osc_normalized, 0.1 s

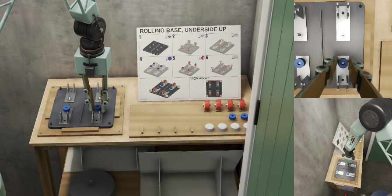R 574 -354 55, 0 0 -100, -15 -99 0, 35. Base. Camera -916 -568 1145, 81 1 -58, 0 -100 -2

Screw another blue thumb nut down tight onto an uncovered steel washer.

[0.000, 0.000, 0.000, 0.000, 0.000, 0.243, 0.61, 0.000, 0.000, 0.000]
